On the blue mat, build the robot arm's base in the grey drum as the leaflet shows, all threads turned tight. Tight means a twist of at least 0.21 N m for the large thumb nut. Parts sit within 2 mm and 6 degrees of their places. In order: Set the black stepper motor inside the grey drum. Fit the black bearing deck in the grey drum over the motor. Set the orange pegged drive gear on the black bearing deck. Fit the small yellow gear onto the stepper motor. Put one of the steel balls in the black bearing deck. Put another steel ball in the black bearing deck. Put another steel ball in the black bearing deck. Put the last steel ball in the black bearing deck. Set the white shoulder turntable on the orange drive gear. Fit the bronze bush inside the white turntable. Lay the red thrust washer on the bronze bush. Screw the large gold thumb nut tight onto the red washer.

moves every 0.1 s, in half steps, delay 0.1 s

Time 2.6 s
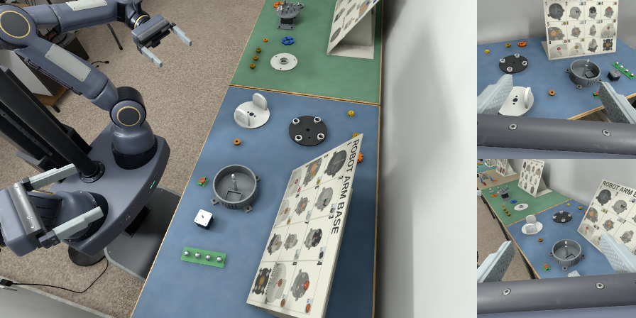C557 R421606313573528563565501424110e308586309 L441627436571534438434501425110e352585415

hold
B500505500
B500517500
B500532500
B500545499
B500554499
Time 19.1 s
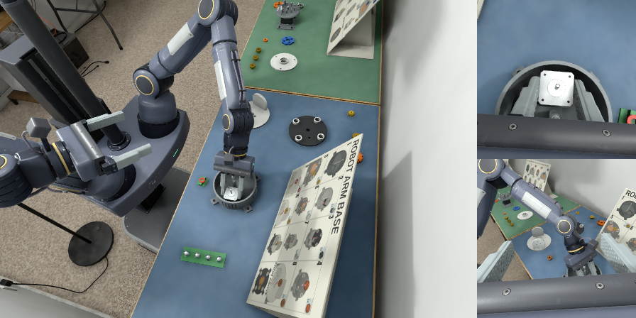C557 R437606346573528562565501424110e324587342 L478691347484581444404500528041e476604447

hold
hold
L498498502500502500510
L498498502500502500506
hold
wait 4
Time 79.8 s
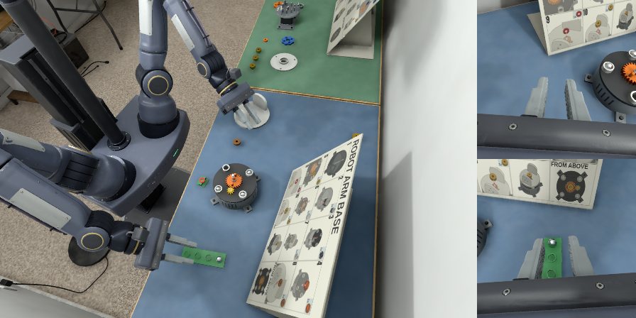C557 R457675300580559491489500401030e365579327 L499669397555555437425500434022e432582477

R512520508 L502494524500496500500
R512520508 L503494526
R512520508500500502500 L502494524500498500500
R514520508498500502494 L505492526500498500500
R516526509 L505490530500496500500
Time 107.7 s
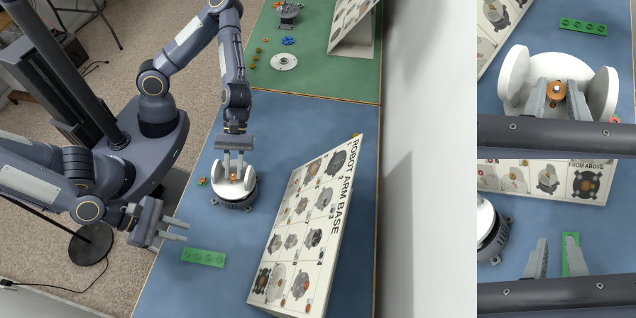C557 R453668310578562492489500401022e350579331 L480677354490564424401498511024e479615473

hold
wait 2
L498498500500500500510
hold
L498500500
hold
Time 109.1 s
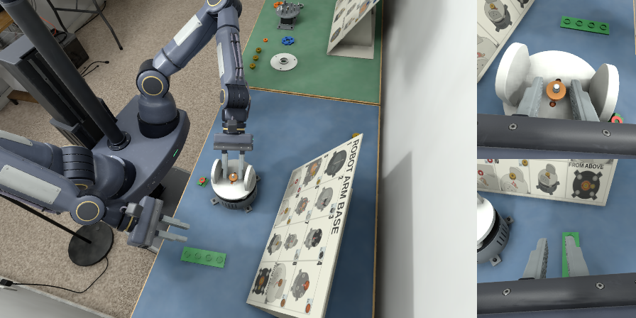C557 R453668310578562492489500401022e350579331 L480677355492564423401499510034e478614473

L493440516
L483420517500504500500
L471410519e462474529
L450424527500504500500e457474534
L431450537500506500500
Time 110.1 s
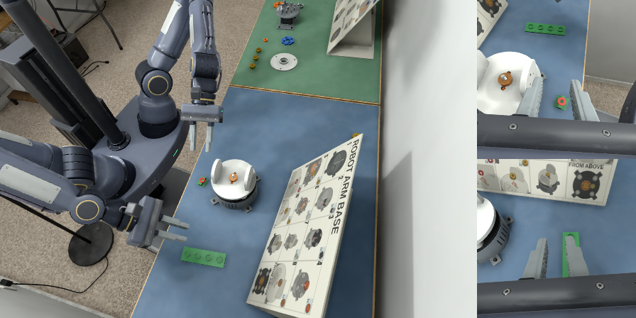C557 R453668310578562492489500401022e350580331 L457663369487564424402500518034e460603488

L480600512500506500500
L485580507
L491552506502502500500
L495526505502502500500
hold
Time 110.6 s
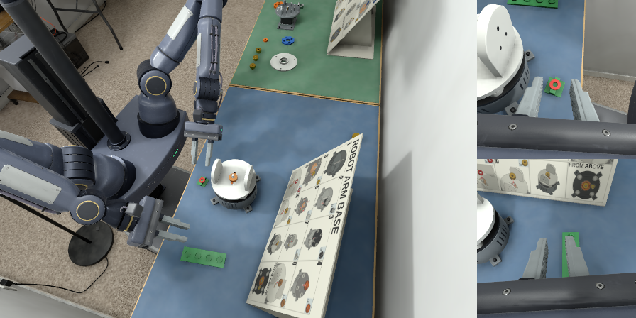C557 R453668310578562492489500401022e350579331 L454684371484564425402500521034e468607483

hold
hold
L497508492
L495522483
L493534473500498500500
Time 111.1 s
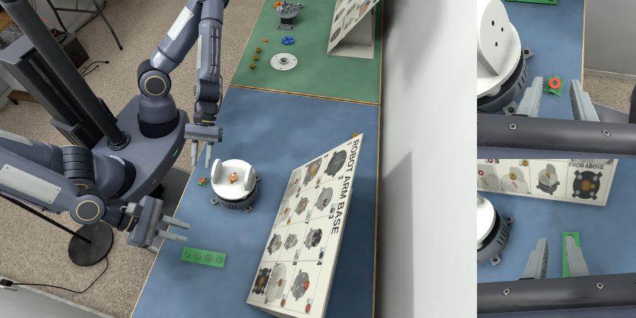C557 R453668310578562492489500401022e350579331 L453685370483564425402500522034e469608481

L492542469
L493538475
L495530485
L497518492
L498510498
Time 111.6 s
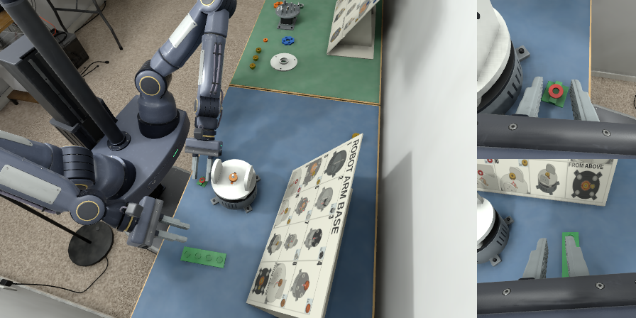C557 R453668310578562492489500401022e350579331 L452695363484564425402500521034e475606466

L498504500
hold
hold
L500500502500500500466
hold
L498498500
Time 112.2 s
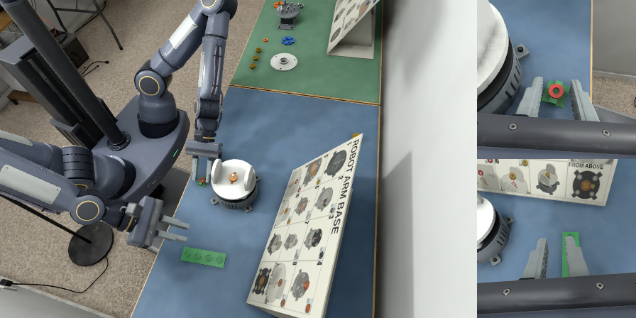C557 R453668310578562492489500401022e350579331 L452696363484564425402500521034e475606464

hold
hold
hold
hold
hold
L498490500
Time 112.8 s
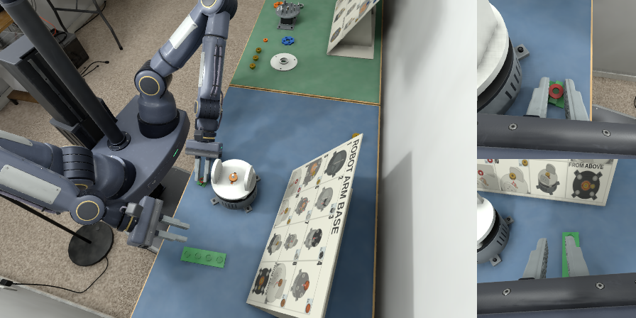C557 R453668310578562492489500401022e350579331 L452696363484564425402500521018e475606464

L500478500
L502454500500496500500
L506430499500494500500
L508410499500492500500
L512398498498490500500
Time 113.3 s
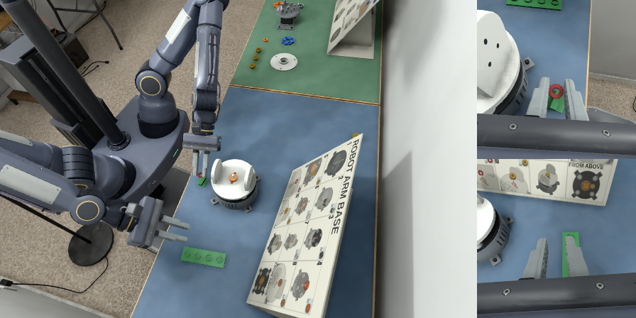C557 R453668310578562492489500401022e350579331 L453684363486564425402500518018e470602469

L513392496498488500500
L515396493500488500500
L528408489500488500500
L546432486498488500500
L569460480498488500500
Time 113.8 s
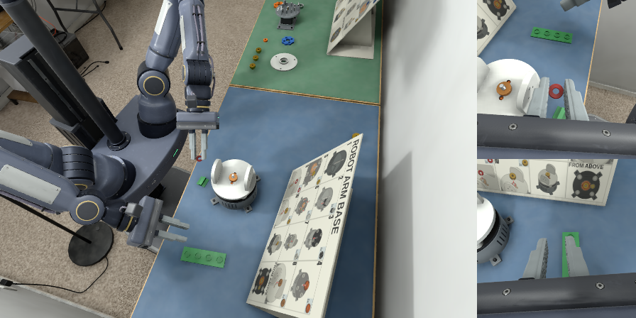C557 R453668310578562492489500401022e350579331 L459659361495564423400500507018e455593478

L581492473500488500500
L579526474500488498500e532506462
L564550481500488498500e531508460
L543564488500488498500e528508463
L524566496500490498500e520504464
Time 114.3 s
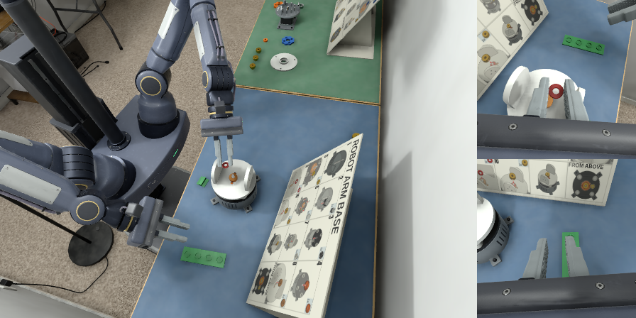C557 R453668310578562492489500401022e350579331 L478663355503564423400500497018e461594472

L512552500e514502473
L504528501500498500500
L500512502
hold
hold
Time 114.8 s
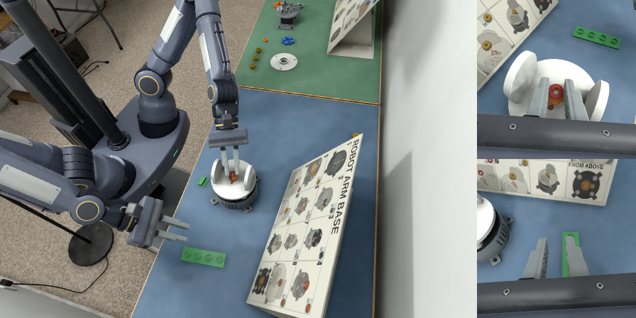C557 R453668310578562492489500401022e350579331 L481672354505564423400500493018e465596466

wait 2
L498500500
hold
L498502500
L496504503
L496506503
L498506502
L498504500
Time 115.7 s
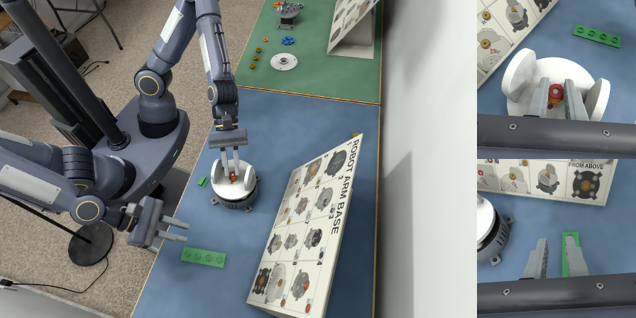C557 R453668310578562492489500401022e350579331 L480673354505564423400500493018e465596466

L498506500
L498508500
L498508500
L498506500
hold
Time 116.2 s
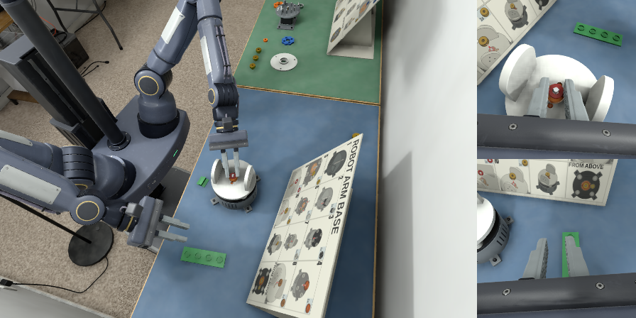C557 R453668310578562492489500401022e350579331 L480675354505564423400500493018e466596465

L498500502
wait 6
L498498502
hold
hold
L498498502500500500510
hold
hold
hold
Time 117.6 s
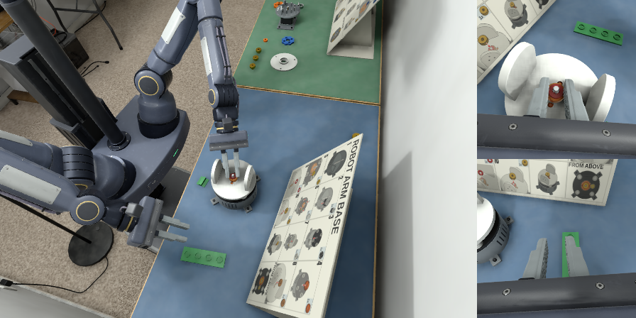C557 R453668310578562492489500401022e350579331 L480676354505564423400500493018e466597465

hold
hold
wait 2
L498494502
L499486506500498498500
L507474515500496498500
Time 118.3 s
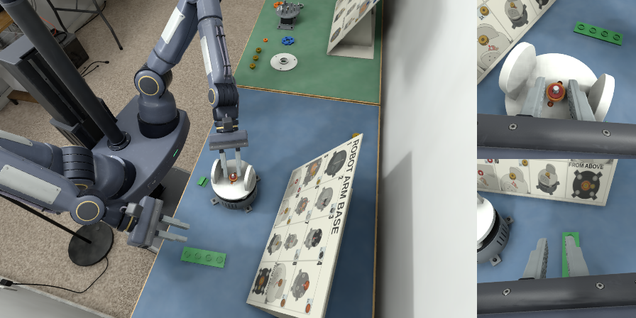C557 R453668310578562492489500401022e350579331 L480675355506564423400500493028e466597465

L520462521500492500503
L546452528500486500500
L567448535502478500504
L582456540502474502500
L595464544502470502500
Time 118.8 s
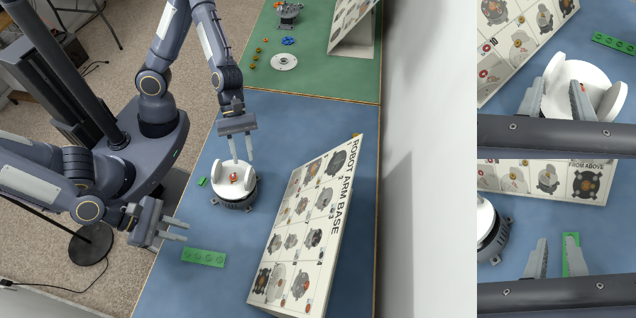C557 R453668310578562492489500401022e350579331 L492664362516564425402501480032e459592471

L600482547502470502500
L602494547502470500504
L602506547504470499500
L604512547504470499500
L602522547502470502500e517504473
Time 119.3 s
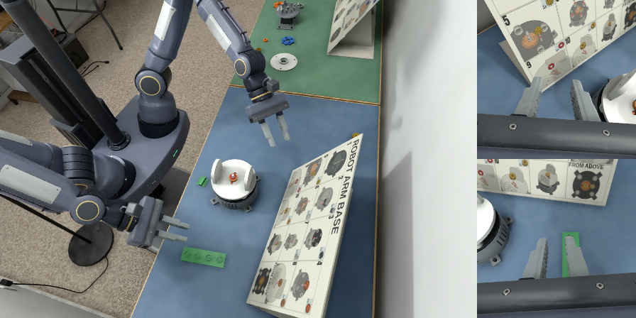C557 R453668310578562492489500401022e350579331 L519662374534566434411501454036e456590471

L600530549502468502503e520504464
L598534548502470500500e523506459
L598536548502470500500e529512456
L598538548502470502500e532516454
L596538548502470502504e534520451
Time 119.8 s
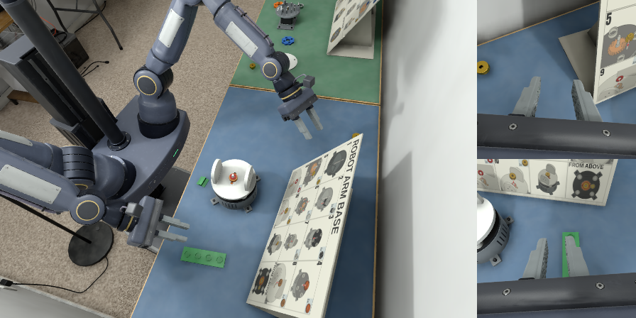C557 R453668310578562492489500401022e350579331 L546671386550568446427500432039e462593462

L598538550502468502500e537524447
L596536548502468500500e539530444
L591534545502470500500e539534442
L585532542502474502503e537540447
L562524532500480502500e529534456
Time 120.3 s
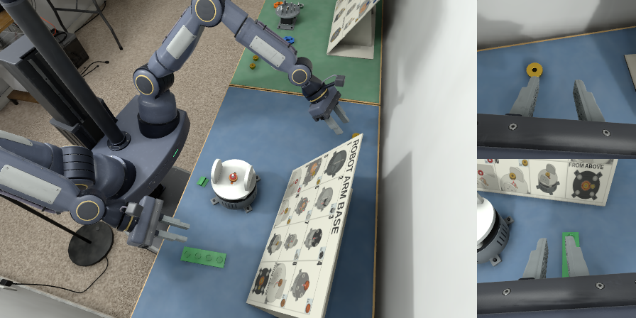C557 R453668310578562492489500401022e350579331 L572681399561570463448500415046e472600449

L540516521500486500500
L518504509
hold
hold
hold
L506510497
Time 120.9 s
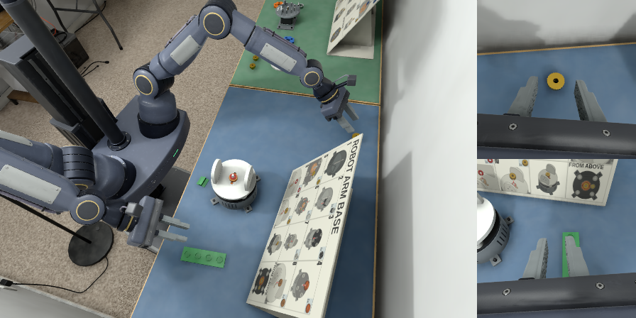C557 R453668310578562492489500401022e350580331 L580684403564570468455500411046e476605443

L513524494
L521538490
L522544488500498500500
L518540489
L513530492
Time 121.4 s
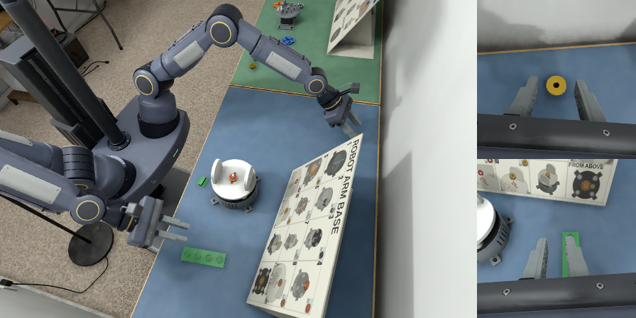C557 R453668310578562492489500401022e350579331 L584691401563571469456500410046e481612440

L506518497
L502510500
L500504500
hold
hold
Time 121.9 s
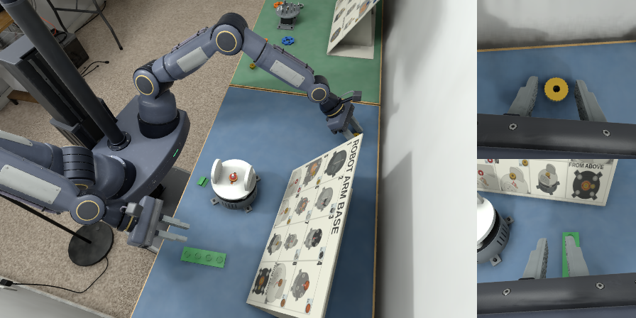C557 R453668310578562492489500401022e350580331 L586697400564571469456500410046e484616439

L498498502500500500460
L498498502500500500460
L498498500500500500460
hold
L498498500500500500469
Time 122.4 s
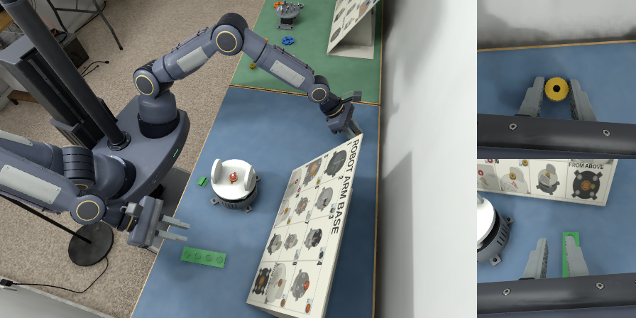C557 R453668310578562492489500401022e350580331 L586697400564571469456500410029e484616439

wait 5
L496490501500502500500
L489480498
L474464490500506500500
L456452479500512500500
L436440471500518500500
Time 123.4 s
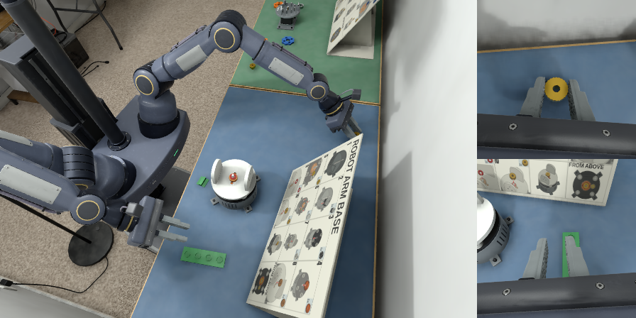C557 R453668310578562492489500401022e350580331 L584693399563571468454500411028e482613439

L420436463500524500500
L412434463500526500500
L410436463500526500500
L410436461500526500500
L412436461500526500500
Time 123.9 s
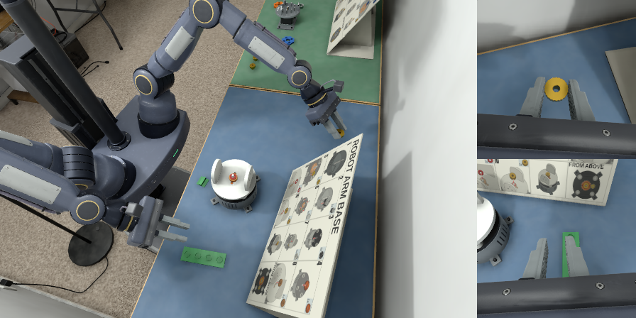C557 R453668310578562492489500401022e350579331 L564677390556570456437501422028e470597447

L412434461500526502500
L410434461500526502500
L410438463500526500500
L408436462498526500500
L408438462498526500500e458478528
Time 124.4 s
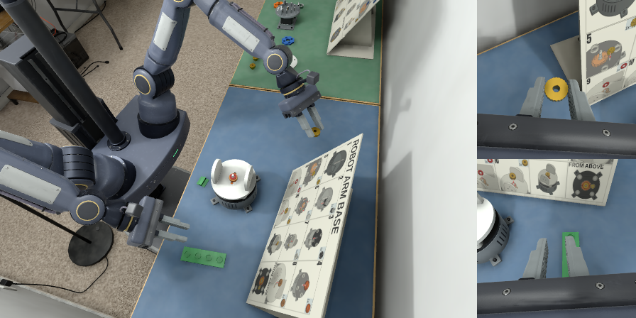C557 R453668310578562492489500401022e350579331 L541661380544571444421501439028e456587453

L408446462500526500500e464482525
L406460462500526502500
L399474459500526502500
L397488459500526500500
L395498458500526500500
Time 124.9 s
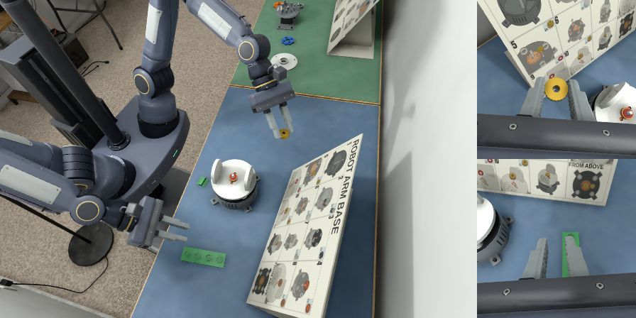C557 R453668310578562492489500401022e350579331 L516649369529571436409500459028e446582459

L402518461500526500500
L411536465500524500500
L417558470498524500500
L426572473498524502500
L442570480500522502500
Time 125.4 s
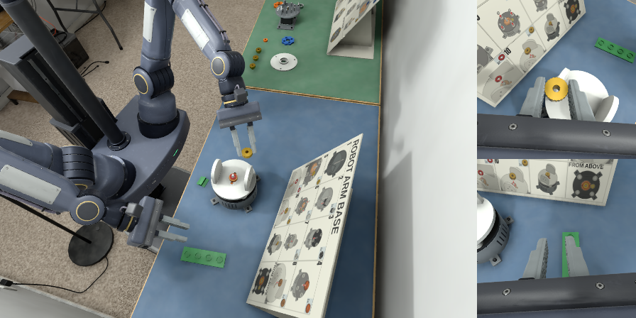C557 R453668310578562492489500401022e351579331 L491656358514570430402501481028e444581459

L452564484500518500500
L470542491500510500500
L485522497500504500500
L494508501
hold
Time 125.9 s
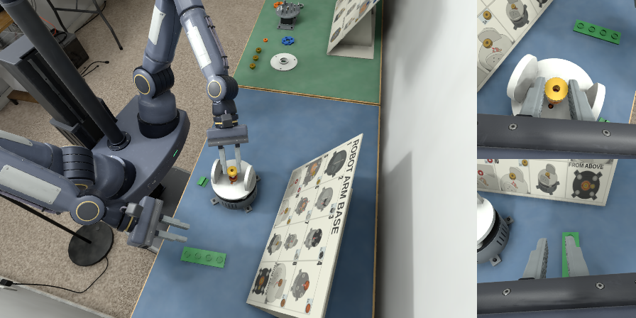C557 R453668310578562492489500401022e350579331 L481670354504571429400500494028e452585456

hold
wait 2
L498500500
L498502500
L498506502
L498506502
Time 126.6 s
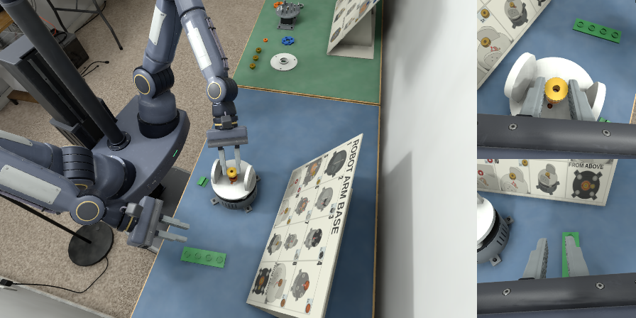C557 R453668310578562492489500401022e350579331 L480671354505571429400500494028e452585455

L498506502
L498504500
L500504500
L498502502
L498500502
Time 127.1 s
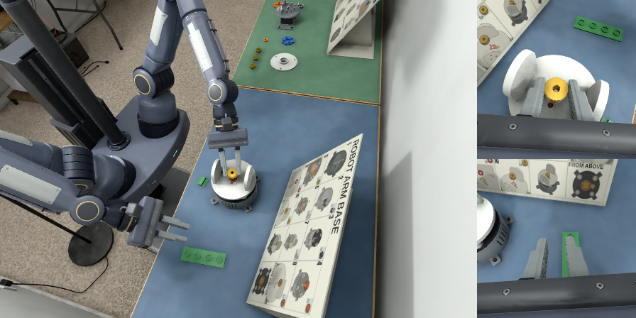C557 R453668310578562492489500401022e350579331 L480673354504571429400500494028e454585455

hold
hold
L498498502498512498500
L496498501498524498500
L496498501500534498500
L496498501500538498500
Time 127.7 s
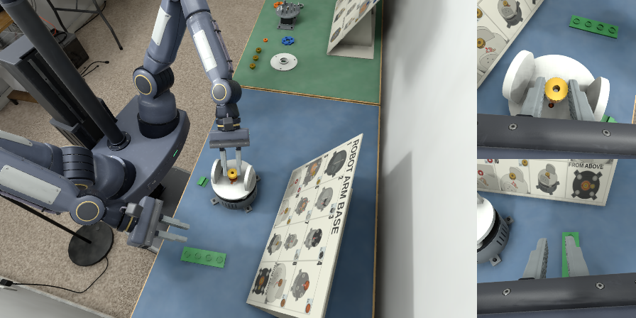C557 R453668310578562492489500401022e350579331 L480673354499570429400500502028e457587456

L496498503500538500500e540530505
L496498503500538500500
L496498503498538500500
L496498503498538500500
L496498503498534500500
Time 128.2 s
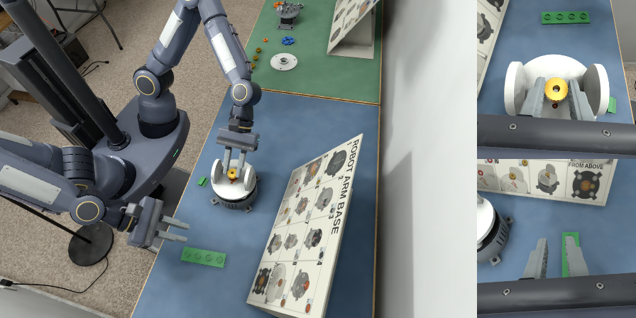C557 R453668310578562492489500401022e350579331 L480673355474570434407500537028e466595456

L496498503500530500500
L496498503500522498500
L496498503498516500500
hold
hold
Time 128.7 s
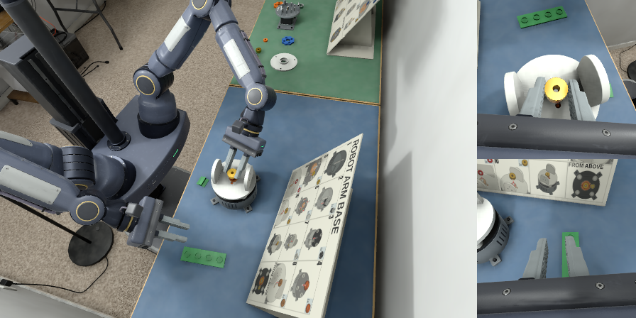C557 R453668310578562492489500401022e350579331 L480673355458570442419500558028e472600453

hold
L498500502500502498510
L498500502500502498509
L498500502500500500500
hold
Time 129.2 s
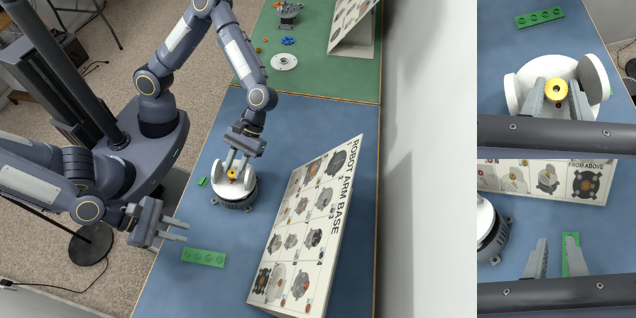C557 R453668310578562492489500401022e350579331 L480673355457570443420500560029e472600453

hold
hold
L498498500502498498500
L498498500505498495500
L498498500512496490500
L500500500520492486500
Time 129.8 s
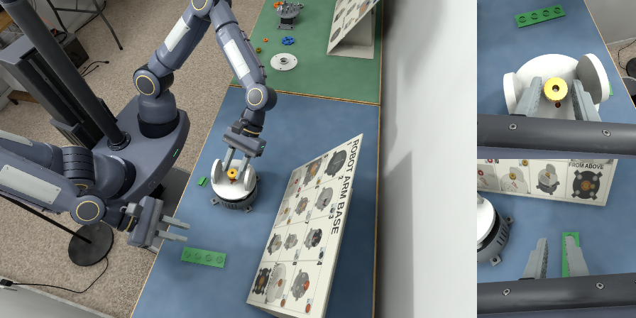C557 R453668310578562492489500401022e350579331 L479673355459572444419500559037e471599452

L498500500523490484500
L500500502527488481500
L500500502529486481500
L500500502529486483500
L501502504530486485500
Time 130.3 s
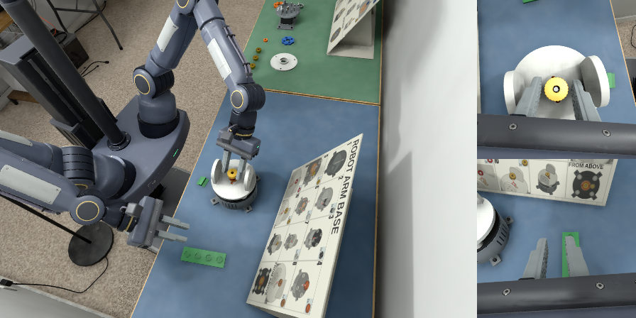C557 R453668310578562492489500401022e350579331 L480673355475587458414500551037e463592445

L501500506530486485500
L501502506530484485500
L501502504530484485500
L501502504530484487500
L498500502528484489500
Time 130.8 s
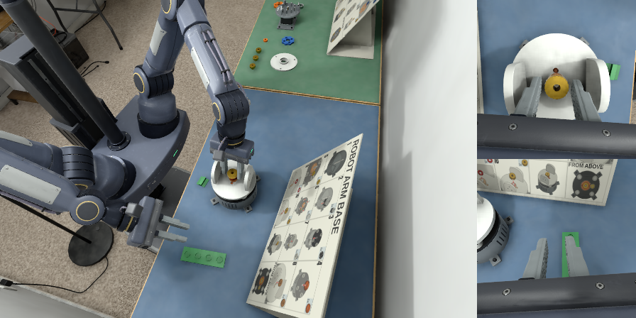C557 R453668310578562492489500401022e350579331 L480674356492598481408500539037e456588434

L498500502523486492500
L498500502517492493500
L500500502509496496500
hold
hold
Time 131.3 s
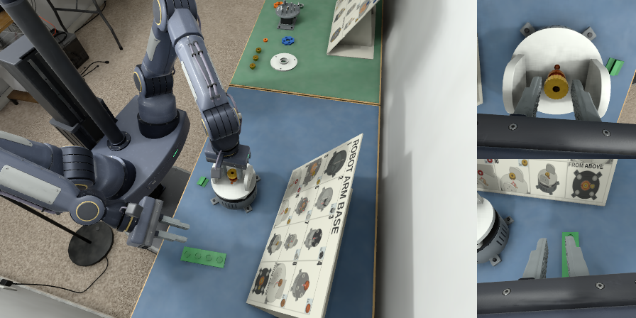C557 R453668310578562492489500401022e350579331 L480674356500600500404500529037e453588424

hold
L497498505
L497498505498498500463
hold
L500498502500500500500
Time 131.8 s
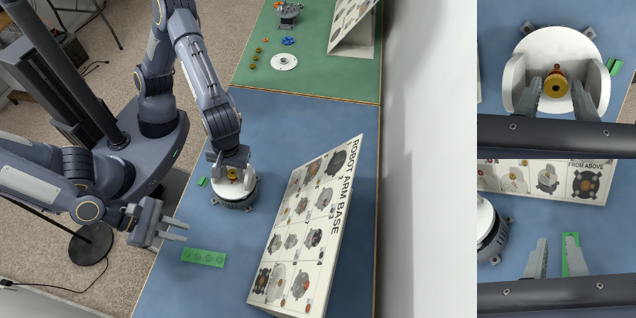C557 R453668310578562492489500401022e350579331 L480674356500600500404500528037e453588425

hold
hold
hold
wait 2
L498498502500544500500e516508509
L498498502500588500500
